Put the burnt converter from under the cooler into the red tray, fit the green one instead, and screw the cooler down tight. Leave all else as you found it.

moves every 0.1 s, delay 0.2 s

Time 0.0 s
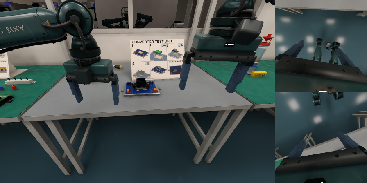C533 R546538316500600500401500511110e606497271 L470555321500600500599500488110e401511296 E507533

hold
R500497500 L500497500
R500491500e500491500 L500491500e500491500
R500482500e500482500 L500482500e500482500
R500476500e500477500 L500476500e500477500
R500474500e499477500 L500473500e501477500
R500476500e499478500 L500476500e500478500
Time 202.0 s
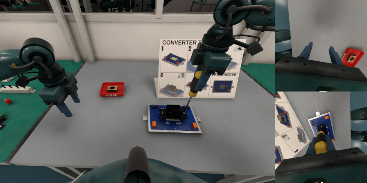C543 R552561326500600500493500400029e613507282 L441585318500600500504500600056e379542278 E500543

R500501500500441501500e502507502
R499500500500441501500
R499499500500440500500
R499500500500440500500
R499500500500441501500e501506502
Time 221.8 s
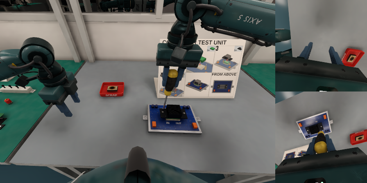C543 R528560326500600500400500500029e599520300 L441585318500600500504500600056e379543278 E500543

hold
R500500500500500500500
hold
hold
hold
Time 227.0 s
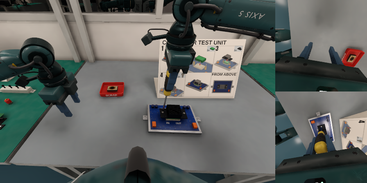C543 R528560326500600500485500599029e598516299 L441585318500600500504500600056e379542278 E500543

R500500500500440500500
R500499499500441500500
R501500499500441500500
R501500500500440500500e500507502
R501500500499445500500
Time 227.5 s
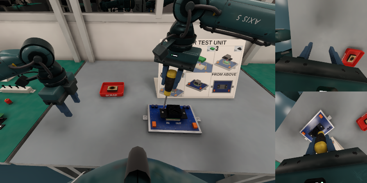C543 R528560326500600500409500541029e598520300 L441585318500600500504500600056e379542278 E500543

R500500500499465500500
R500500500500487500500
hold
hold
R500500500500500500500
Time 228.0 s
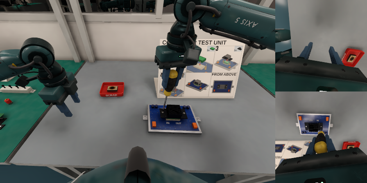C543 R528561326500600500402500478029e598523301 L441585318500600500504500600056e379542278 E500543

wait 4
R500505500500501500500
R500511500500503500500
R500511500500509500500
R500507500500518500500
R499506500500534500500
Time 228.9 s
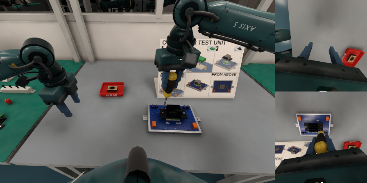C543 R528563326500600500402500482029e598524301 L441585318500600500504500600056e379542278 E500543

R499507500499549500500e500493498
R499507500499556500500
R500507500500558500500
R500507500500558500500
R500507501499558501500
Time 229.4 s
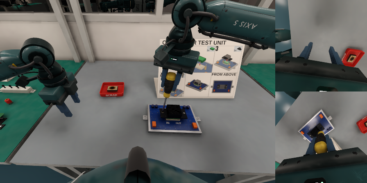C543 R528563326501600501417500556029e599521301 L441585318500600500504500600056e379542278 E500543

R500507501499558501500e500494498
R499507501499558500500e501492497
R499507501500558500500e500494498
R500507501500558500500e500494498
R500507501500558501500e501493497
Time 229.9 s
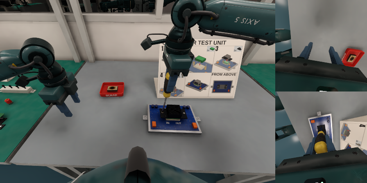C543 R528563327501600500509499600029e598517300 L441585319500600500504500600056e379542278 E500543

R500507501500557501500e501492496
R500507501500558501500
R500507501500558500500
R500507501500558500500
R500507501500558501500
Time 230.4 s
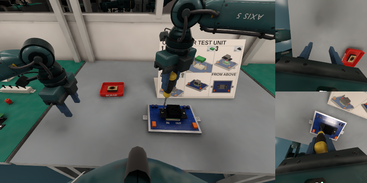C543 R528563327501600500595499531029e598511298 L441585318500600500504500600056e379543278 E500543

R501507501500558501500e500491495
R501507501500558501500
R500507500500558500500
R500507500500558500500
R500507500500558500500
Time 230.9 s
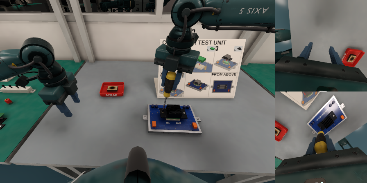C543 R529563327501600500580499440029e597506296 L441585318500600500504500600056e379542278 E500543

R500506500500554500500e498489495
R500499500500534500500
R500493501500509501500
R500491501500478501500
R500495500500454500500
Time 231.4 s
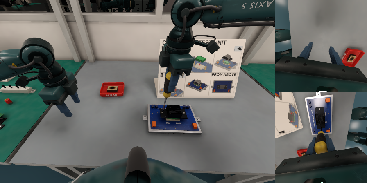C543 R529563327501600500510500400029e596501293 L441585318500600500504500600056e379542278 E500543

R500499500500443500500
R499500501500441501500
R499500501500441501500e502511505
R499500500500442500500
R499500499500441500500
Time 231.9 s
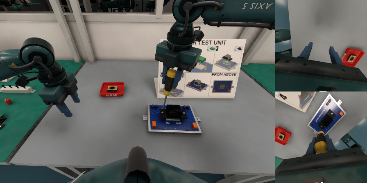C543 R528561327500600500589500454029e597507296 L441585318500600500504500600056e379542278 E500543

R499501499500441500500
R499500500500441501500e502509503
R500500500500441501500
R500500499500440500500
R500500499500441500500
